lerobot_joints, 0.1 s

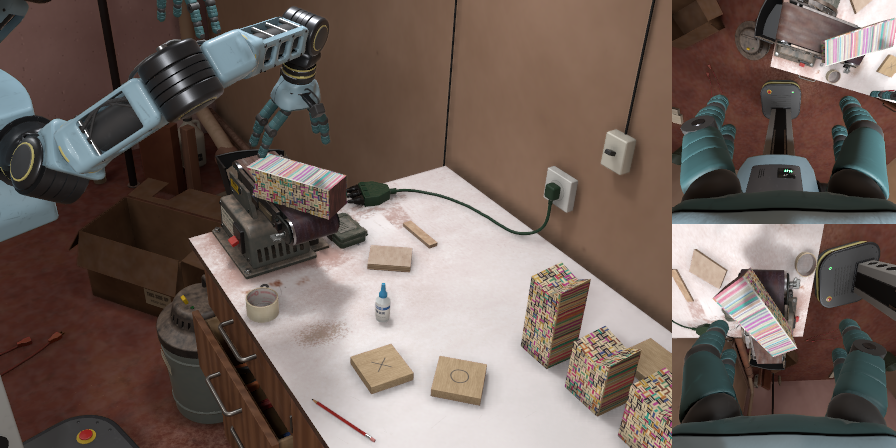R joints -35 136 33 85 -41 80 31, 504 -290 1097, -1 20 -98, -97 22 6, 112, tips 19 -66 131, 19 66 131, -19 66 131, -19 -66 131. L joints 139 -15 -128 31 -25 110 -49, 475 -31 1266, 0 0 -100, 0 -100 0, 112, tips 19 66 131, 19 -66 131, -19 -66 131, -19 66 131. Torso joints 690. Camera -325 -1314 1762, 57 62 -55, 73 -68 -1
{"right_j1.pos": -35.0, "right_j2.pos": 136.5, "right_j3.pos": 32.9, "right_j4.pos": 85.1, "right_j5.pos": -41.1, "right_j6.pos": 79.7, "right_j7.pos": 30.8, "right_grip.pos": 100, "right_thumb_x.pos": 18.6, "right_thumb_y.pos": -65.9, "right_thumb_z.pos": 131.1, "right_index_x.pos": 18.6, "right_index_y.pos": 65.7, "right_index_z.pos": 131.2, "right_middle_x.pos": -18.6, "right_middle_y.pos": 65.7, "right_middle_z.pos": 131.2, "right_ring_x.pos": -18.6, "right_ring_y.pos": -65.7, "right_ring_z.pos": 131.2, "left_j1.pos": 138.9, "left_j2.pos": -15.3, "left_j3.pos": -128.2, "left_j4.pos": 30.8, "left_j5.pos": -24.8, "left_j6.pos": 109.6, "left_j7.pos": -49.3, "left_grip.pos": 100, "left_thumb_x.pos": 18.6, "left_thumb_y.pos": 66.1, "left_thumb_z.pos": 131.0, "left_index_x.pos": 18.6, "left_index_y.pos": -66.1, "left_index_z.pos": 131.0, "left_middle_x.pos": -18.6, "left_middle_y.pos": -66.1, "left_middle_z.pos": 131.0, "left_ring_x.pos": -18.6, "left_ring_y.pos": 66.1, "left_ring_z.pos": 131.0, "t1.pos": 690.0}

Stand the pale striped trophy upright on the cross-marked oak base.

{"right_j1.pos": -45.4, "right_j2.pos": 139.8, "right_j3.pos": 39.4, "right_j4.pos": 79.2, "right_j5.pos": -41.1, "right_j6.pos": 78.2, "right_j7.pos": 18.9, "right_grip.pos": 100, "right_thumb_x.pos": 18.6, "right_thumb_y.pos": -65.8, "right_thumb_z.pos": 131.2, "right_index_x.pos": 18.6, "right_index_y.pos": 65.7, "right_index_z.pos": 131.2, "right_middle_x.pos": -18.6, "right_middle_y.pos": 65.7, "right_middle_z.pos": 131.2, "right_ring_x.pos": -18.6, "right_ring_y.pos": -65.7, "right_ring_z.pos": 131.2, "left_j1.pos": 139.0, "left_j2.pos": -15.0, "left_j3.pos": -128.2, "left_j4.pos": 31.5, "left_j5.pos": -24.7, "left_j6.pos": 109.2, "left_j7.pos": -49.2, "left_grip.pos": 100, "left_thumb_x.pos": 18.6, "left_thumb_y.pos": 66.1, "left_thumb_z.pos": 131.0, "left_index_x.pos": 18.6, "left_index_y.pos": -66.1, "left_index_z.pos": 131.0, "left_middle_x.pos": -18.6, "left_middle_y.pos": -66.1, "left_middle_z.pos": 131.0, "left_ring_x.pos": -18.6, "left_ring_y.pos": 66.1, "left_ring_z.pos": 131.0, "t1.pos": 691.1}
